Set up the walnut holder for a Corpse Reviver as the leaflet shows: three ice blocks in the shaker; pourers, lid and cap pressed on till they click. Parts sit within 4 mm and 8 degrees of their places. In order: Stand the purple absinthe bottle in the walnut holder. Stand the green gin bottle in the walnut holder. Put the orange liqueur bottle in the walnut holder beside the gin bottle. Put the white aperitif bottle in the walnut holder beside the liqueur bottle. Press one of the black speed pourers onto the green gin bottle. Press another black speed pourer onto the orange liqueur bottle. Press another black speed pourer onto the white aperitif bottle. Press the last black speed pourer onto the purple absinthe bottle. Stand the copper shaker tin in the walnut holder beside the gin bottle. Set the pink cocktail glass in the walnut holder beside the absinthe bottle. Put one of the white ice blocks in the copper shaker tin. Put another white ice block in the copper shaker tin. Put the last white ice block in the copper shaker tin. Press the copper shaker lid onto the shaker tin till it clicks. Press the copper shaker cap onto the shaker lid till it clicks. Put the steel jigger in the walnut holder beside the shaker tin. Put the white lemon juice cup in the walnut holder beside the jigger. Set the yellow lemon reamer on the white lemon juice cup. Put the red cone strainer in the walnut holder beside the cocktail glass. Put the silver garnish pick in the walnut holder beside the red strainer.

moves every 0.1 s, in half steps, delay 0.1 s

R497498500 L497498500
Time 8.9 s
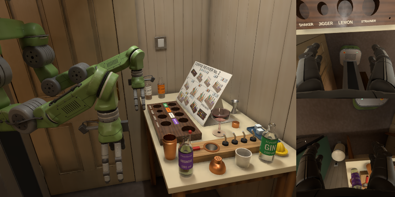C521 R467600371500600500493500600126t518426647i518574647m482574647r482426647e397565391 L482599487500600500507500400126t518574647i518426647m482426647r482574647e407555494

R497494500 L499496502
R499484502e503488500 L499486502e503488500
R499472502e503474500 L496472502e502474501
R496460502e503462500 L496458502e502462501
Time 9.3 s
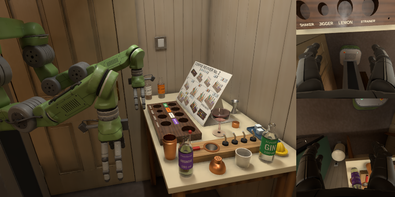C521 R467597371500600500493500600126t518426647i518574647m482574647r482426647e397562391 L482596487500600500507500400126t518574647i518426647m482426647r482574647e407552494

R496450502e503456500 L496450502e503454500
R497446500e503454500 L497448500e504452501
R499450502e503454500 L497450500e503452500
R499452502e503456500 L499452502e503454500
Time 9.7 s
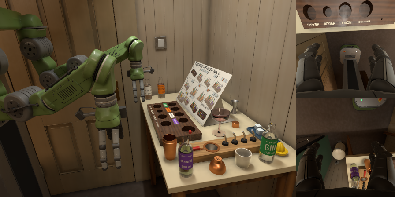C521 R467587370500600500493500600126t518426647i518574647m482574647r482426647e397554391 L482587487500600500507500400126t518574647i518426647m482426647r482574647e407544494

R499454502e503458500 L499456502e503456500
R496454502e503458500 L499454502e503454500
R496456502e503458500 L497454500e503456500
R496454502e503458500 L496454502e503456500
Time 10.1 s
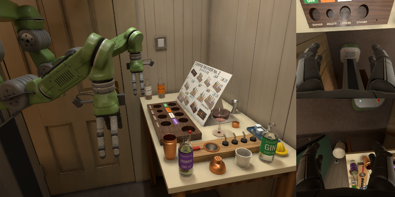C521 R467576371500600500493500600126t518426647i518574647m482574647r482426647e397542391 L482576487500600500507500400126t518574647i518426647m482426647r482574647e407532494

R497454500e503456500 L496456502e503456500
R497454500e503456500 L497456500e503456500
R499454502e503458500 L497454500e503456500
R499458502e503458500 L497458500e503458500
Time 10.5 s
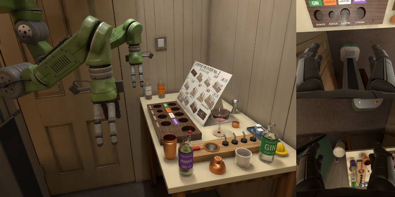C521 R467568371500600500493500600126t518426647i518574647m482574647r482426647e397534391 L482568487500600500507500400126t518574647i518426647m482426647r482574647e407525494

R496468502e500466500 L499468502e500464500
R496482502e502482501 L497482503e500478500
hold
R499496502
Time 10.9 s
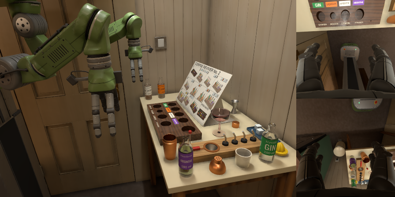C521 R467563371500600500493500600126t518426647i518574647m482574647r482426647e397527391 L482562487500600500507500400126t518574647i518426647m482426647r482574647e407517494

L497498500
hold
hold
R507494485t500505500i500495500m500495500r500505500
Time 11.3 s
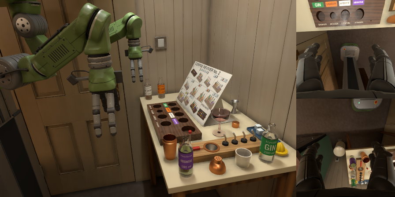C521 R467562371500600500493500600126t518426647i518574647m482574647r482426647e397527391 L482562487500600500507500400126t518574647i518426647m482426647r482574647e407517494

R520488465499498502500t500510500i500490500m500490500r500510500
R542482439497488510500t500512500i500489500m500489500r500511500
R557480420493478518500t500510500i500489500m500489500r500511500
R559478417489468527500t500507500i500489500m500489500r500511500
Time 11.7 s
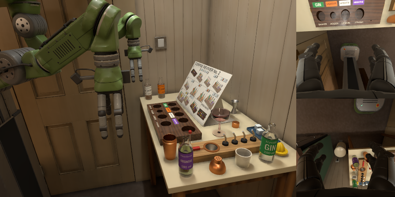C521 R473560361494600499487501599110t518437647i518563647m482563647r482437647e405523387 L481562487500600500507500400126t518574647i518426647m482426647r482574647e407517494

R556478422483460530500t500505500i500489500m500489500r500511500e602432469
R551474431476454532500t500505500i500489500m500489500r500511500e599452480 Le503496500
R549474437472450534500t500506500i500489500m500489500r500511500
R546474440466448532500t500507500i500489500m500489500r500511500
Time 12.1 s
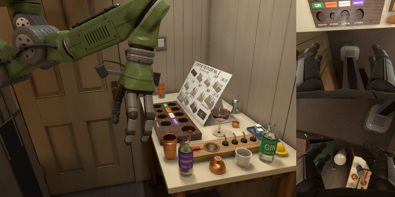C521 R485556344473595482458505591090t518444647i518551647m482551647r482449647e426508380 L482562486500600500507500400126t518574647i518426647m482426647r482574647e406517494

R546472442462448528500t500508500i500489500m500489500r500511500
R548472446458448523500t500509500i500496500m500496500r500504500
R550470448456448519500t500509500i500495500m500495500r500505500
R549464455455448515500t500509500
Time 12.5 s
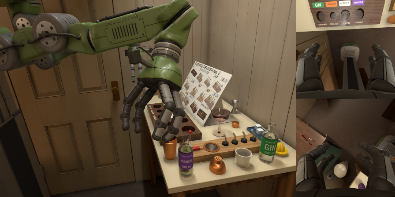C521 R497549329469576443423515562069t518456647i518540647m482540647r482460647e441503382 L482562487500600500507500400126t518574647i518426647m482426647r482574647e406517494

R548456466453446511500t500503499i500489498m500489498r500511498
R542448483451446504500i500499500m500499500r500501500
R532438498450446498500t500502500i500501500m500501500r500499500
R524430512451446494500
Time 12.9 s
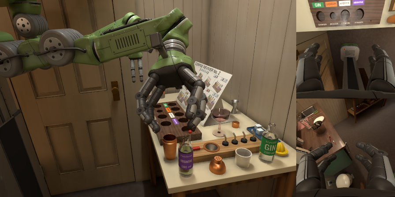C521 R507540323490554416407525527060t518459646i518535646m482535646r482465646e438512387 L482562487500600500507500400126t518574647i518426647m482426647r482574647e406517494

R516426521450448488500
R509426530453448482500
R504428537454448478500
R498432544457448473500
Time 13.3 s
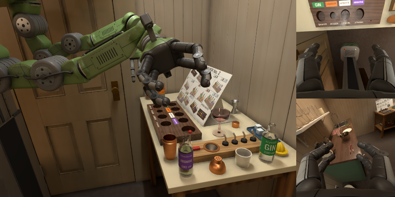C521 R512522328533518407410536475060t518462647i518538647m482538647r482462647e419535394 L482562487500600500507500400126t518574647i518426647m482426647r482574647e406517494

R491438552461448469500
R485444560465448464500
R479452568470448461500
R474460577476450460500
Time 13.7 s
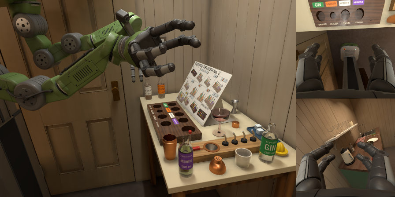C521 R511510340565485426437545436060t518462647i518538647m482538647r482462647e400550396 L482562487500600500507500400126t518574647i518426647m482426647r482574647e406517494

R468464587478448457500
R465468598486454460500
R463474604491464470500
R467478592495478481500
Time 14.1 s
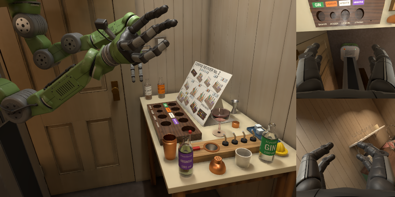C521 R506503357577462449470549418060t518462647i518538647m482538647r482462647e389558397 L482562487500600500507500400126t518574647i518426647m482426647r482574647e406517494

R474484567
R484490539
R490494515
hold
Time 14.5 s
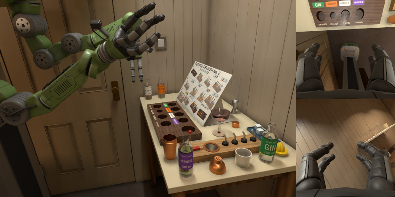C521 R502500370578456454478549416060t518462647i518538647m482538647r482462647e384561400 L482562487500600500507500400126t518574647i518426647m482426647r482574647e407517494

hold
R497498500
hold
hold
R495496503
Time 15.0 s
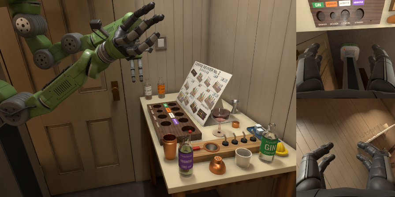C521 R502500369578456454478549416060t518462647i518538647m482538647r482462647e384561400 L482562487500600500507500400126t518574647i518426647m482426647r482574647e406517494

R495496503
hold
hold
R508480545474488500500
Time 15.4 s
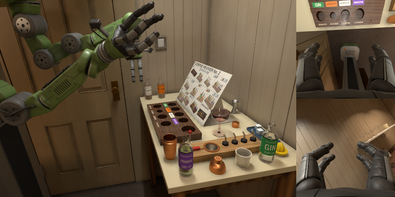C521 R502500370578456454478549416060t518462647i518538647m482538647r482462647e383561400 L482562487500600500507500400126t518574647i518426647m482426647r482574647e406517494

R517466591452476499500
R516468613443472500500
R511478617440470501500
R504490619439468502500
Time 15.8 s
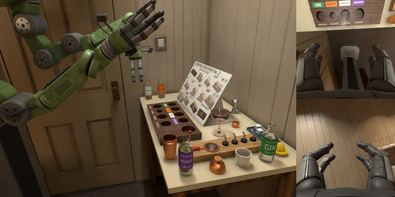C521 R505494389583446483493519402060t518462647i518538647m482538647r482462647e384562401 L482562487500600500507500400126t518574647i518426647m482426647r482574647e406517494

R497504618439468502500
R491518616439468502500
R489528606442470502500
R497538574460478511500
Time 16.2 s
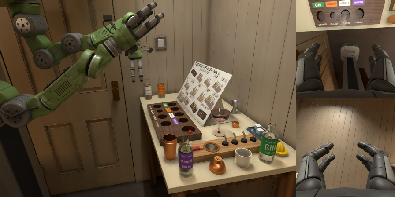C521 R505496415582449525514476404060t518462647i518538647m482538647r482462647e384563400 L482562487500600500507500400126t518574647i518426647m482426647r482574647e406517494

R507546539481486521500
R517560517492492532500
R523574503493498541500 L497498500
R526582487496506546500
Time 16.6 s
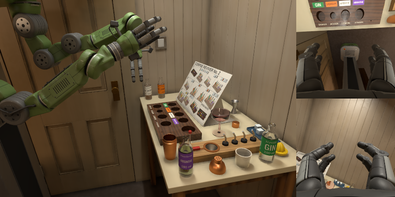C521 R508511423588473539529467410060t518462647i518538647m482538647r482462647e382559400 L482562487500600500507500400126t518574647i518426647m482426647r482574647e406517494

R524584473499514546500
R518572465501518540500
R512556466503518531500
R505530478503512518500
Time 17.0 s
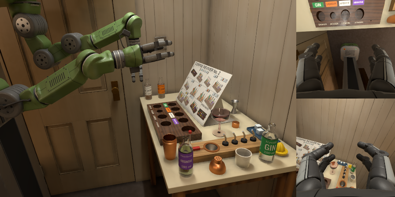C521 R513527416596499528527476407060t518462647i518538647m482538647r482462647e380553400 L482562487500600500507500400126t518574647i518426647m482426647r482574647e407517494

R501510493
hold
R497498500
R498500499
R501514493497500503500
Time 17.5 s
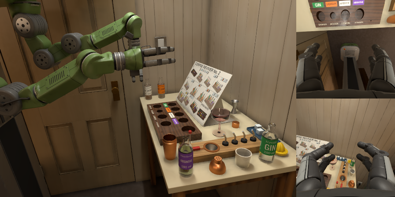C521 R514529415596502526526478406060t518462647i518538647m482538647r482462647e380552400 L482562487500600500507500400126t518574647i518426647m482426647r482574647e407517494

R504534485497502510500
R510554475496502530500
R515570466494504549500
R517580460491506565500
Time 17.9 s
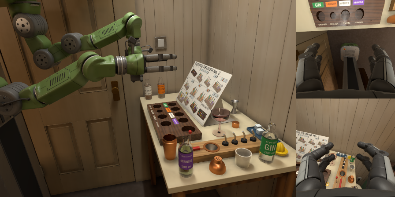C521 R515537412596512526528479406060t518462647i518538647m482538647r482462647e381551400 L482562487500600500507500400126t518574647i518426647m482426647r482574647e407517494

R517586457489508574500
R518586455488508578500
R518588458488506578500
R516582461488506572500
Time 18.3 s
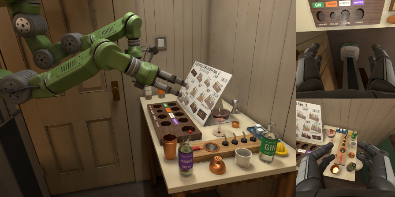C521 R520559401574565518532489406060t518462647i518538647m482538647r482462647e402536397 L482562487500600500507500400126t518574647i518426647m482426647r482574647e407517494

R513578464487506567500
R512568469488506560500e613444491 Le503498500
R511558470490504551500
R510552472492504545500
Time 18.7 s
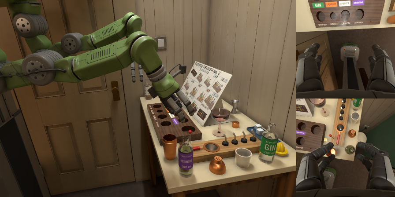C521 R522577394536593509532497405060t518462647i518538647m482538647r482462647e425523395 L482562487500600500507500400126t518574647i518426647m482426647r482574647e406517494

R509544476493502531500
R505536481496502515500
R502522488498502506500
R498506496
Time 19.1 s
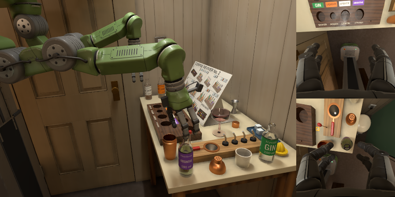C521 R524586389517598505531500405060t518462647i518538647m482538647r482462647e436516393 L482562487500600500507500400126t518574647i518426647m482426647r482574647e406517494

hold
hold
R500508503
R503524503501498498500
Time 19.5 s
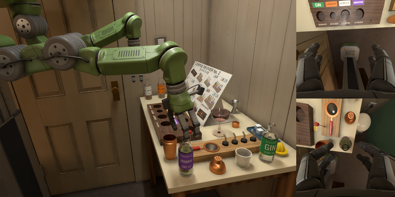C521 R524588388516599505530500405060t518462647i518538647m482538647r482462647e437516393 L482562487500600500507500400126t518574647i518426647m482426647r482574647e406517494

R500540503
R499548502
R496554502
R496552502
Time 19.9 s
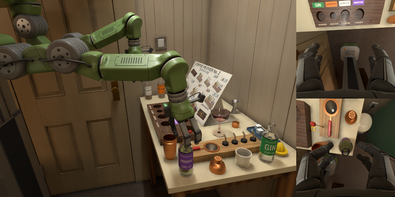C521 R525597388516598506531500405060t518462647i518538647m482538647r482462647e439520393 L482562487500600500507500400126t518574647i518426647m482426647r482574647e406517494

R496546502
R496538502t500503500i500497500m500497500r500503500
R494526501t500509500i500492500m500492500r500508500
R494514501t500502500i500497500m500497500r500503500
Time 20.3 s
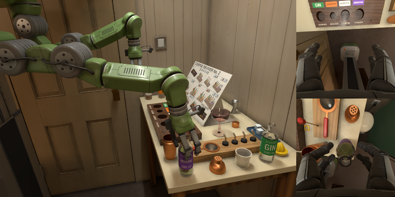C521 R525607388516598506531500405058t518463647i518537647m482537647r482463647e441522393 L482562487500600500507500400126t518574647i518426647m482426647r482574647e406517494

R494506501t500508498i500489498m500489498r500511498
Rt500504500i500497500m500497500r500503500
Rt500505500i500495500m500495500r500505500
Rt500504501i500496501m500496501r500499501
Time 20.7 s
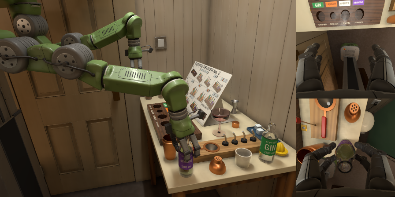C521 R525609388517598506531500405042t518471646i518529646m482529646r482470646e441523393 L482562487500600500507500400126t518574647i518426647m482426647r482574647e406517494

Rt500504500
Rt500502499i500498499m500497499r500503499
Rt500506498i500492497m500490497r500511497
Rt500507498i500491497m500489497r500513497
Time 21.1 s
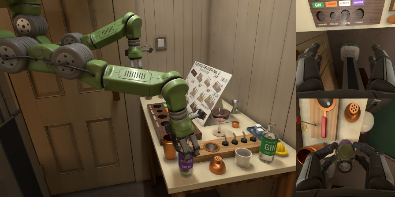C521 R525609388517598506531500405036t518474646i518526646m482527647r482471646e441523393 L482562487500600500507500400126t518574647i518426647m482426647r482574647e406517494

Rt500508498i500489497m500487496r500514497
Rt500509497i500487496m500484495r500515496
Rt500510497i500486496m500483495r500516496
Ri500486496m500483495r500517496
Rr500517495
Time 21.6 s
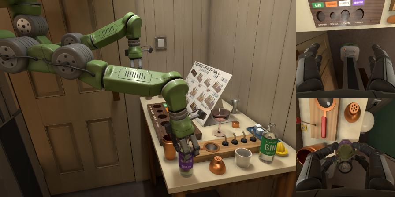C521 R525609388517598506531500405032t519476646i518524645m482526646r482473646e441523393 L482562487500600500507500400126t518574647i518426647m482426647r482574647e406517494

hold
R493484502
R493464502e490510502
R489434507t500511496i500485495m500482494r500518494e475528506 Le506502499
R476402514t500512496i500482494m500479493r500520494
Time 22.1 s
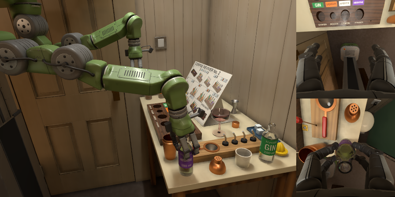C521 R525605388517598506531500405032t519476646i518524645m482526646r482473646e438526393 L482562487500600500507500400126t518574647i518426647m482426647r482574647e406517494

R453390526500502497500t500514495i500480493m500477492r500523492
R432394543500504497500i500479493m500476492
R414414562500506500500
R407436577502506501500
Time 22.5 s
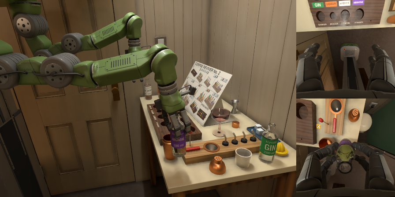C521 R515584395519598505529499404031t519476646i518523645m482525646r482473646e423531398 L482562487500600500507500400126t518574647i518426647m482426647r482574647e406517494

R406462588502504501500
R406482594502504501500
R402492593500506503500
R394496587500506503500e422524527
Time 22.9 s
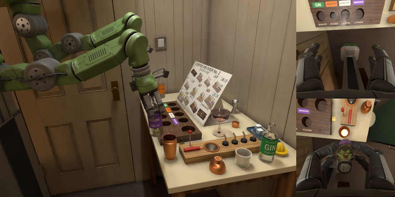C521 R497577411520598505526499403031t519476646i518523645m482525646r482473646e409534403 L482562487500600500507500400126t518574647i518426647m482426647r482574647e406517494

R385498572500506503500
R377504557501506506500
R381518543
R391544530502502504500
